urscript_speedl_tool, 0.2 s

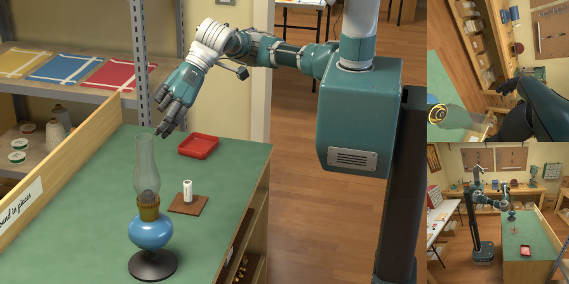R -113 647 1263, -58 81 7, -11 1 -99, 93, tips 15 -8 124, 24 98 126, 6 102 125, -10 40 66, -22 39 60. Base. Camera 1084, 0 49 87, 100 1 0

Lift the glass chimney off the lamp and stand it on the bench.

speedl(in_tool([-0.004, 0.004, 0.100, 0.00, 0.00, 0.00]), a=5)
rq_move(66)
set_thumb([0.001, 0.042, 0.000])
set_index([-0.001, -0.037, 0.001])
set_middle([0.000, -0.036, 0.000])
set_ring([0.000, 0.000, 0.000])
set_little([0.000, 0.000, 0.000])
set_base([0.000, 0.000, 0.00])
